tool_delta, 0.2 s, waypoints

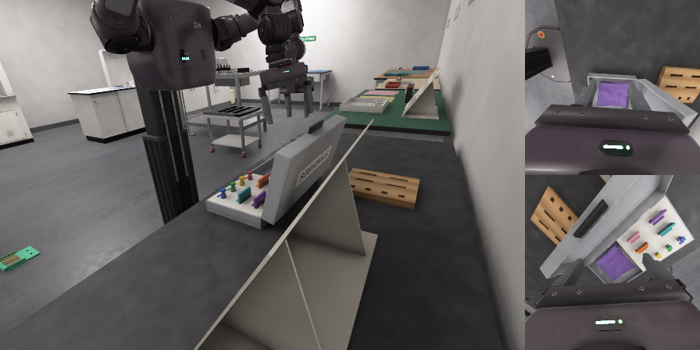R 67 148 704, 17 98 -10, -93 13 -34, 110. L 117 196 934, 5 100 -3, 84 -6 -54, 57. Base. Camera 388, -2 42 91, 100 5 0

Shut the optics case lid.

R516492492498499482500 L513494492501500500512 B500500500
